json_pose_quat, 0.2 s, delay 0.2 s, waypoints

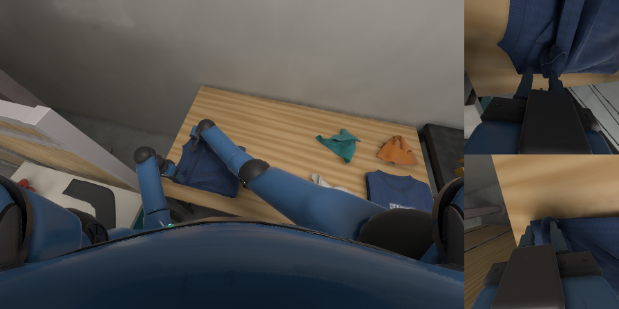R 602 185 846, 33 35 -88, -18 -89 -42, 35. L 375 254 843, -8 -33 -94, -23 -91 34, 35. Base. Head 0 63. Camera 94 0 1653, 46 0 -89, 0 -100 0
{"right": {"position": [0.602, 0.185, 0.846], "rotation": [0.199, -0.961, 0.122, -0.146], "gripper": 0.035}, "left": {"position": [0.375, 0.254, 0.843], "rotation": [0.172, 0.977, -0.122, -0.021], "gripper": 0.035}, "base": [0.000, 0.000, 0.000], "head": [0.001, 1.098]}

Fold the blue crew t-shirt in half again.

{"right": {"position": [0.603, 0.188, 0.855], "rotation": [0.200, -0.961, 0.120, -0.149]}, "left": {"position": [0.377, 0.257, 0.851], "rotation": [0.170, 0.977, -0.124, -0.019]}, "head": [0.005, 1.099]}
